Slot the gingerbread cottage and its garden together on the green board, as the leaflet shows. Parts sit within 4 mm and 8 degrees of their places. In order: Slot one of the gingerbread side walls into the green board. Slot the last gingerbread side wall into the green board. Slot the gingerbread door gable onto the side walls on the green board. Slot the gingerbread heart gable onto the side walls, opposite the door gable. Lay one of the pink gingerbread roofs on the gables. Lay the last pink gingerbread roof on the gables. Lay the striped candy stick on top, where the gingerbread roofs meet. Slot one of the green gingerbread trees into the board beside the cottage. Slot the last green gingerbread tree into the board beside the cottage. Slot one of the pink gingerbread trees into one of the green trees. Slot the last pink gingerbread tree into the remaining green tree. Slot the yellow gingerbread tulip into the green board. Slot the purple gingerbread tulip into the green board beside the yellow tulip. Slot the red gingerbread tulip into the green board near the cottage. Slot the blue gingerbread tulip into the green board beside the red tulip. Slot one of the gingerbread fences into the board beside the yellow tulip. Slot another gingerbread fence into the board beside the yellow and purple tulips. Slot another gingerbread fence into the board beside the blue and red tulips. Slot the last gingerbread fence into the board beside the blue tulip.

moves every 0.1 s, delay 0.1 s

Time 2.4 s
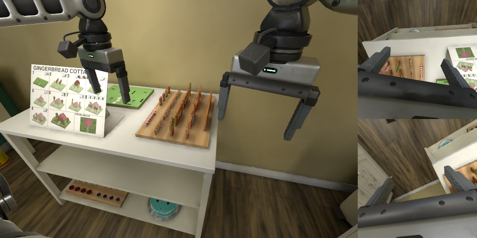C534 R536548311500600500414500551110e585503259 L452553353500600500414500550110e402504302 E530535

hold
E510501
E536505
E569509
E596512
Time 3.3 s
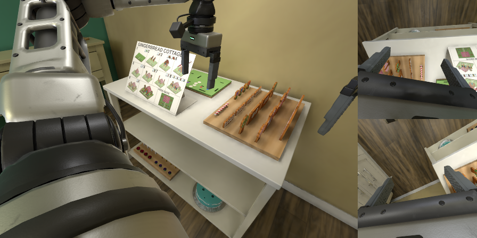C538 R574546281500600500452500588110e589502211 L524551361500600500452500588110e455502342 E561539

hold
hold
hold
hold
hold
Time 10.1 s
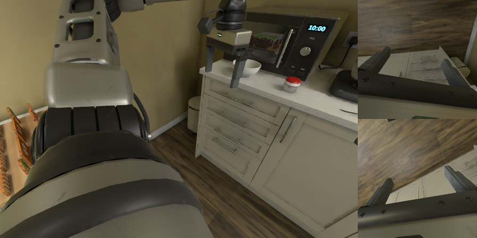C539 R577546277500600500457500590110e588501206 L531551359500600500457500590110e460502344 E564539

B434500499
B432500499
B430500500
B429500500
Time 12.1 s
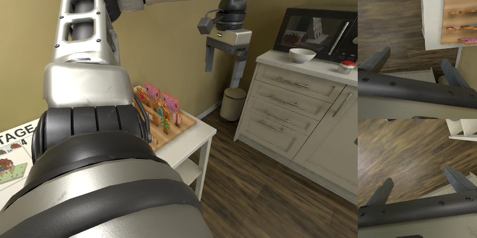C539 R577546277500600500457500590110e588501207 L531551359500600500457500590110e461502344 E564539

B499500507
B501500517
B501500530
R499500501 L499500500 B500500542
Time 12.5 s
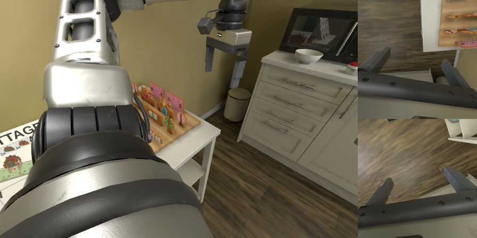C539 R577546277500600500457500590110e588501207 L531551359500600500457500590110e460502344 E564539

L498500500 B499500553
B499500561
B500500567
B500500572
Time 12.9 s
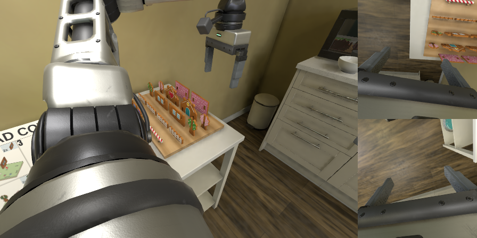C539 R576546277500600500457500590110e588501207 L531551359500600500457500590110e460502344 E564539

R500500501 L500500501 B500500575
B500500575
L499500500 B500500573
B500500569
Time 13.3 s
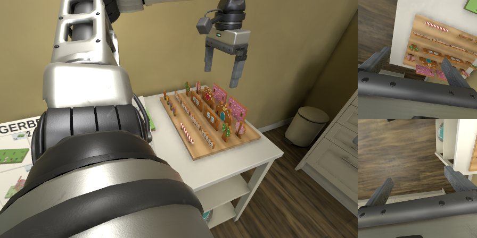C539 R576546277500600500457500590110e588501207 L530551359500600500457500590110e460502344 E564539

B500500564
B500500556
R500500499 L501500500 B500500546
B500500534
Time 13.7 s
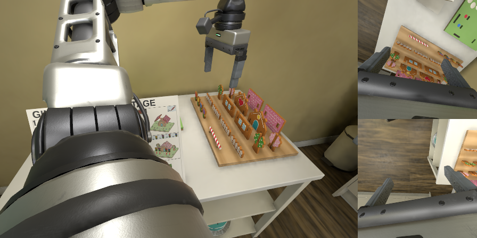C539 R576546277500600500457500590110e588501207 L530551359500600500457500590110e460502344 E564539

L501500499 B500500522
L501500499 B500500510
R501500499 L502500499
hold
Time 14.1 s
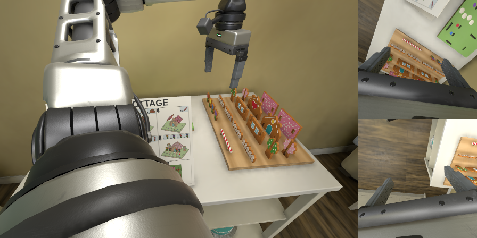C539 R576546277500600500457500590110e588501207 L531551359500600500457500590110e460502344 E564539

hold
hold
hold
B504500501
B510500501
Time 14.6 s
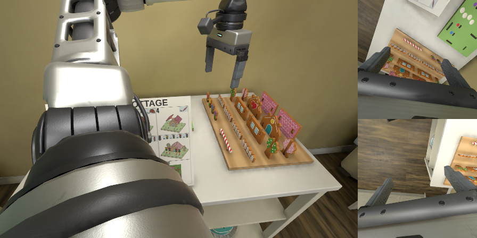C539 R577546277500600500457500590110e588501207 L531551359500600500457500590110e461502345 E564539

B511500501
hold
B502500501
hold
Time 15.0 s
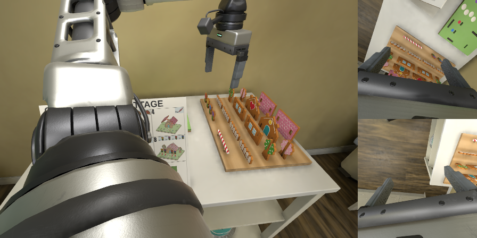C539 R577546277500600500457500590110e588502207 L531551359500600500457500590110e461502344 E564539

B502500500
B503500500
B504500501
B505500501
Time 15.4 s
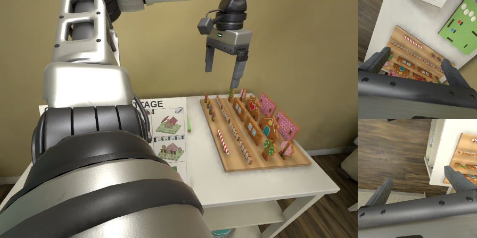C539 R576546277500600500457500590110e588501207 L531551359500600500457500590110e460502344 E564539

B506500501
B507500501
B508500501
B508500501
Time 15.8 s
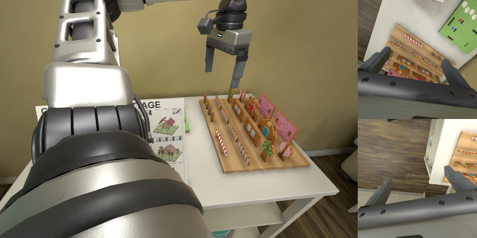C539 R576546277500600500457500590110e588501207 L531551359500600500457500590110e461502344 E564539

B508500501
B509500501
B510500502
B510500502
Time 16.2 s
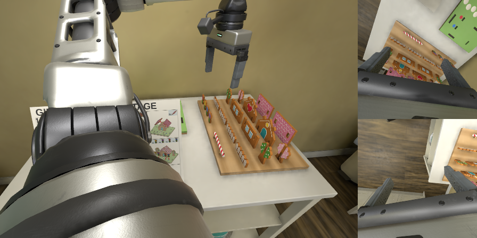C539 R576546277500600500457500590110e588501207 L531551359500600500457500590110e461502344 E564539

B510500501
B510500501
B510500502
B511500502
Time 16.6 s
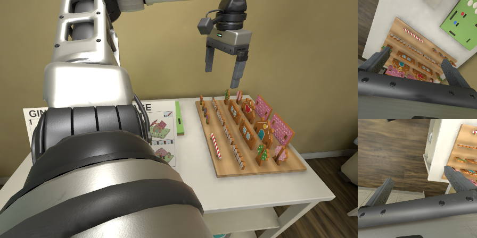C539 R576546277500600500457500590110e588501207 L531551359500600500457500590110e460502344 E564539

B511500501
B511500501
B510500502
B510500502
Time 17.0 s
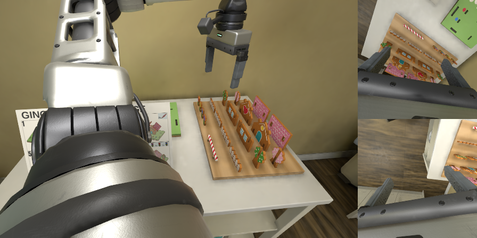C539 R576546277500600500457500590110e588501207 L531551359500600500457500590110e460502344 E564539

B509500501
B509500501
B509500501
B508500502
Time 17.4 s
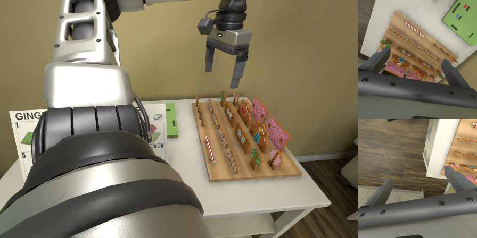C539 R576546277500600500457500590110e588501207 L531551359500600500457500590110e461502344 E564539

B508500501
B507500501
B506500501
B505500501
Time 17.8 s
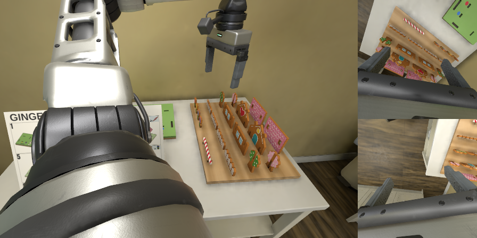C539 R576546277500600500457500590110e588501207 L531551359500600500457500590110e460502344 E564539

B504500501
B504500501
hold
B502500500
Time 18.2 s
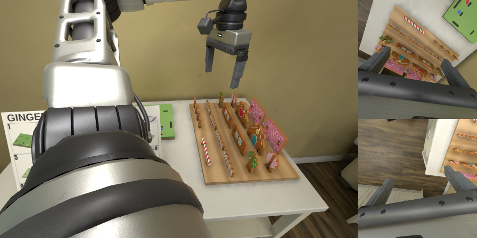C539 R576546277500600500457500590110e588501206 L531551359500600500457500590110e460502344 E564539

hold
hold
hold
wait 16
B500500494
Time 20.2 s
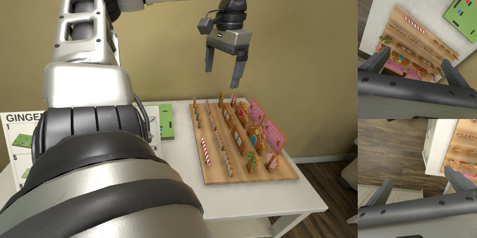C539 R576546277500600500457500590110e588501207 L531551359500600500457500590110e461502344 E564539

B500500479
B500500461
R501500499 L502500499 B500500449
R501500499 B500500444
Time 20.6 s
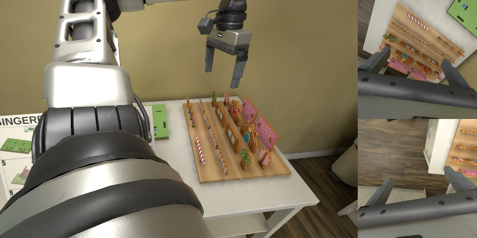C539 R576546277500600500457500590110e587501204 L531551359500600500457500590110e463502345 E564539

B500500449
B500500462
B500500481
L499500501 B501500495
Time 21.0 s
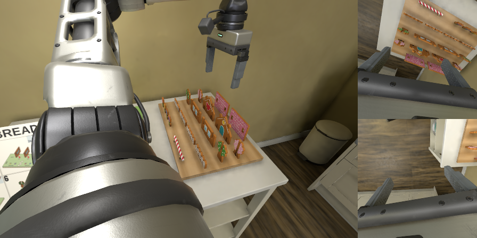C539 R577546277500600500457500590110e588502206 L531551359500600500457500590110e461501344 E564539

R499500501 L498500501 B504500501
B506500502
B507500501
B506500500
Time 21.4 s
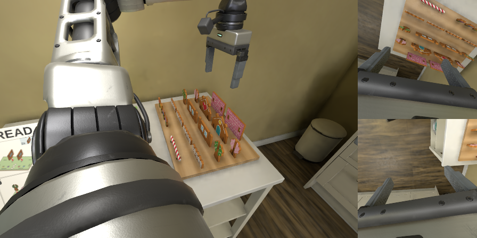C539 R576546277500600500457500590110e588501207 L531551359500600500457500590110e461502344 E564539

hold
hold
hold
hold
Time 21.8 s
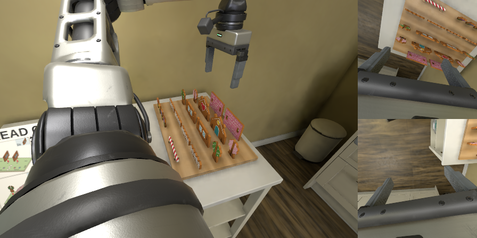C539 R577546277500600500457500590110e588501207 L531551359500600500457500590110e461502344 E564539

hold
hold
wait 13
L501501502501499500500
L503502505503498499500
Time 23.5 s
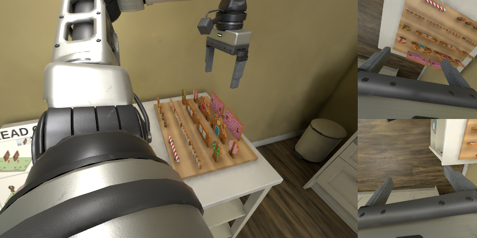C539 R577546277500600500457500590110e588501207 L531551359500600501456499590110e461502344 E564539

L505503509505497498500
L508504513508496497500
L510505517510495496500
L513504520512494495500
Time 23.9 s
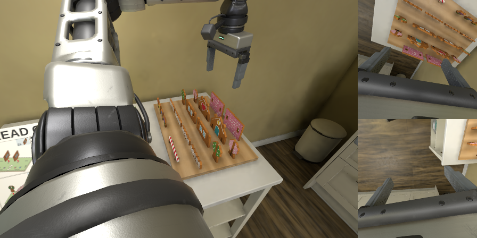C539 R577546277500600500457500590110e588501207 L534553365504599512451492587110e461501344 E564539

L515503523515494493500
L518502526517495491500
L522500527517495489500
L525498526518496488500
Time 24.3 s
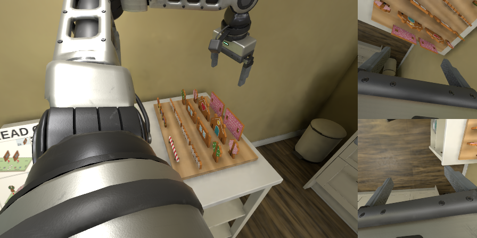C539 R577546277500600500457500590110e588501207 L543554376515592536441479578110e464500344 E564539

L528495525519499486500
L532491522518502484500
L535489517517505483500
L539487510517509482500e506500501
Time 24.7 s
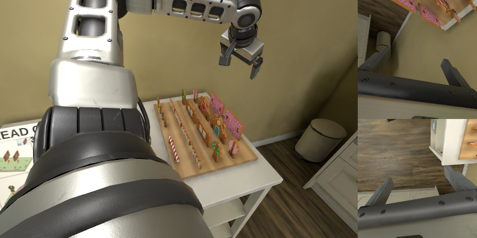C539 R577546277500600500457500590110e588501207 L556550385535574558437473573110e466500345 E564539

L541485505516514482500e505499500
L541484499515518484500e504501501
L538484495515522486500e502503502
L535485491515525488500e500505503
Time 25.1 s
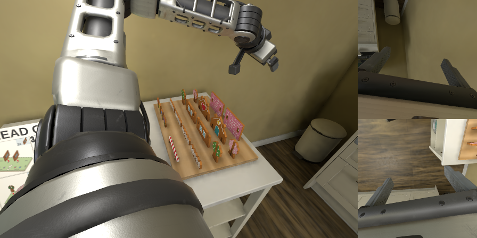C539 R577546277500600500457500590110e588501207 L574544386565548559450469581110e469499345 E564539

L530489487514528492500e499506503
L524495481514530496500e498507503
L517502476514531499500e497508503
L509509473513531503500e497508503
